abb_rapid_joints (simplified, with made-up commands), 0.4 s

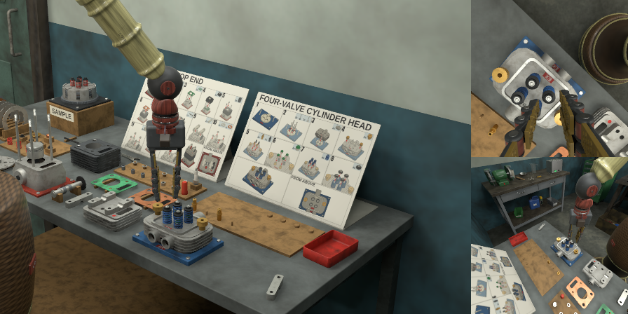R joints -13 8 35 100 0 36 -81, 516 115 151, 0 0 -100, -100 -7 0, 30. Torso joints 252. Base. Camera 596 -1530 929, 5 92 -38, 100 -4 3
MoveAbsJ [-13.1,8.4,34.8,100.5,0.5,36.0,-81.4], v10, fine, tool0;
g_MoveTo 30.3;
Set_torso [252.0];
Set_base [0.0,0.0,0.0];

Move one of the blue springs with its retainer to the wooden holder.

MoveAbsJ [-12.9,11.9,37.1,99.2,1.0,31.3,-82.0], v150, fine, tool0;
Set_base [0.2,0.0,0.0];
